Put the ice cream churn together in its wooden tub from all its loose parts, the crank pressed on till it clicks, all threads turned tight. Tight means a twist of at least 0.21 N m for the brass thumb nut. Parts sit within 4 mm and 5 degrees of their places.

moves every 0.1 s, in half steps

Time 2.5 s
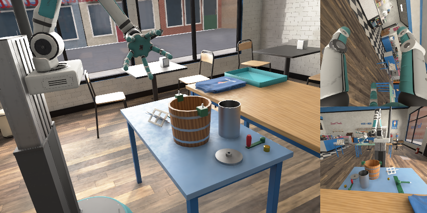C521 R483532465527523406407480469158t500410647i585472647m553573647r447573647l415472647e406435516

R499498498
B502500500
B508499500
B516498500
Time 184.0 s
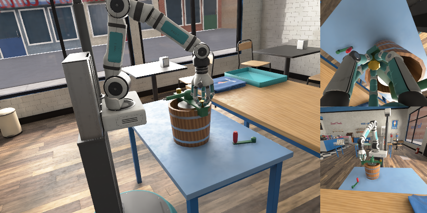C521 R542604517500600500473501596022t500481646i518492647m512516646r488515646l483495646e456485519

R498498499500604500500t500507496i489507493m495494495r506492494l510502494
R498496499500604500500t500506497i490507494m496494496r506493495l510502495
R500496500500606500500i489507494r506492495
R500496500500606500500t500509496i486508492m494491495r508489494l513503493
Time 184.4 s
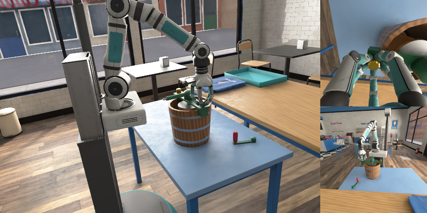C521 R542604517500600499550501587023t500481646i518493647m512516645r488516646l482495646e457485519

R499496502500604500500t500509495i485509491m494490494r509489493l514503492
R499496502501604498500
R500496500501606498500i486509492m495492495l513502493
R500496500500606500500
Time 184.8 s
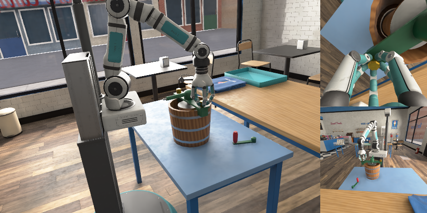C521 R542604517500600499597501526022t500482646i518493647m512516645r488515646l482495646e457485519

R502496501500604500500
R502496501501604498500i485510490m494491494l514502492
R502496501501606498500
R502496501500606500500
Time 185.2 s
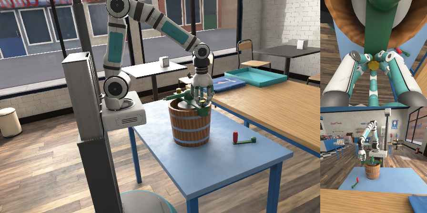C521 R541604517499600500586500449022t500482646i518493646m511516645r488515646l482495646e457485519

R502496501500604500500t500510495m494490495r510488492l515503492
R502496499501604498500i484510490m494489494r511488491
R501496498501606498500l516503491
R501496498500606500500i485510490
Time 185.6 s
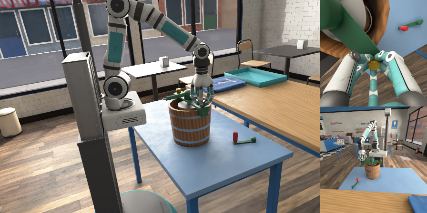C521 R542604517499600500524500403022t500482646i518494646m511516645r488515646l482495646e457485519

R501496498500604500500m495490495l515502492
R501496498500604500500
R501496498500606500500t500509495i486510491r510489492
R501496498498606499500
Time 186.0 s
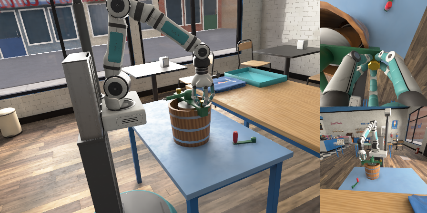C521 R542604517499600501448500415022t500482646i518494646m512517646r488516646l483495646e457485519

R499496498498604499500m495491495l514502493
R499496498500604500500
R499496498500592500500
R499494498500554500500
